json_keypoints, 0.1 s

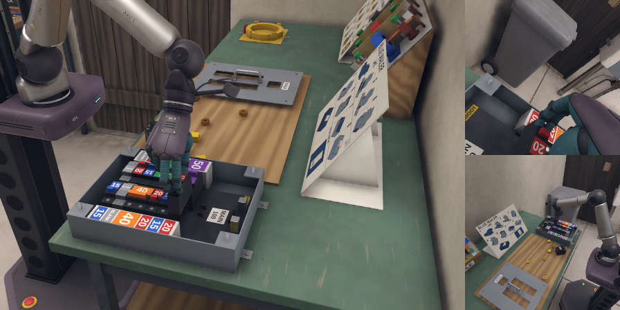R 561 -277 139, 0 4 -100, 0 -100 -4, 36, tips 15 21 124, 24 72 126, 6 72 125, -10 43 56, -22 41 51. Base. Camera 844 -919 672, -21 80 -56, 96 26 1
{"arm": {"points": [561.4, -281.6, 258.7, 561.4, -249.0, 139.8, 561.4, -305.1, 137.7], "thumb": [15.0, 20.9, 124.2], "index": [23.9, 71.8, 125.8], "middle": [6.0, 72.1, 125.4], "ring": [-10.1, 43.4, 55.8], "little": [-21.8, 41.4, 50.6]}, "base": [0.0, 0.0, 0.000]}

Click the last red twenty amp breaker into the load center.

{"arm": {"points": [559.4, -287.1, 228.0, 559.3, -257.1, 110.0, 559.3, -298.2, 106.7], "thumb": [18.0, 49.3, 116.2], "index": [21.6, 56.0, 121.4], "middle": [5.5, 58.4, 121.0], "ring": [-10.3, 43.7, 55.6], "little": [-21.4, 41.4, 50.6]}, "base": [0.0, 0.2, 0.000]}
